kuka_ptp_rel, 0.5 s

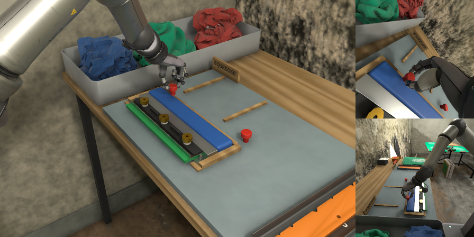R joints 129 2 31 97 -98 -31 98, 559 8 82, 0 0 -100, 100 0 0, 19, tips 13 23 104, 20 54 105, 5 55 105, -8 36 47. Torso joints 747. Base. Camera 85 -756 582, 44 69 -57, 83 -55 -3

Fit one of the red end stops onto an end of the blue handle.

PTP_REL {A1 3.57, A2 -6.31, A3 6.52, A4 8.31, A5 -2.79, A6 -5.95, A7 13.91}
GRIP(3.9)
